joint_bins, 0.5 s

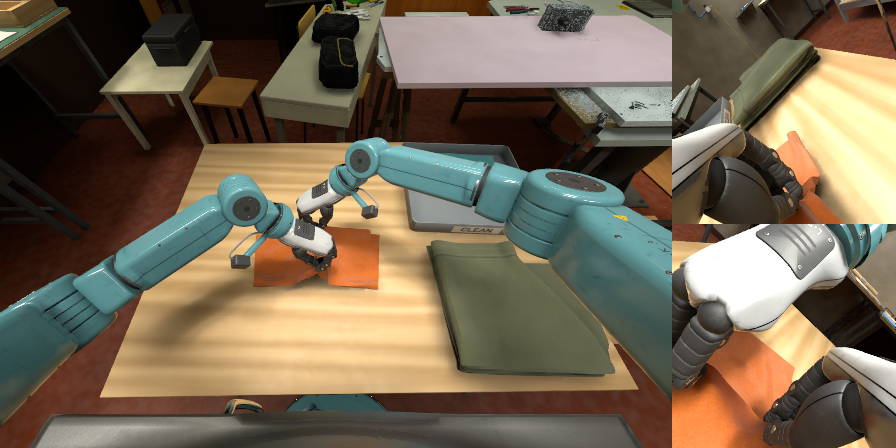R joints 77 11 -88 67 95 -50 -45, 515 44 784, 0 0 -100, 0 100 0, 0, tips 15 40 125, 22 51 126, 7 51 126. L joints 46 28 -54 104 67 -71 -36, 417 43 785, 0 0 -100, 0 100 0, 0, tips 14 -47 121, 23 -54 124, 5 -55 125. Torso joints 259. Base. Head 0 55. Camera 159 0 1303, 57 0 -82, 0 -100 0

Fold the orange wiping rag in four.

127 127 128 126 127 128 127 0 128 128 128 128 128 128 128 128 128 127 128 128 127 128 129 127 0 128 128 128 128 128 128 128 128 128 128 128 128 128 128 128
